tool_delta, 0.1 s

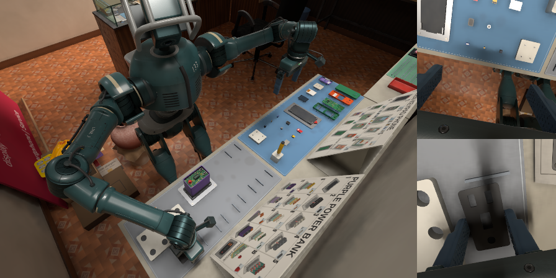R -67 762 141, 0 100 0, 69 0 -72, 47. L 308 544 690, 0 100 0, -75 0 -66, 110. Base. Camera 778, 0 79 61, 100 0 0

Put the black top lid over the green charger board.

R500500488500500500493 L500500500 B500500500
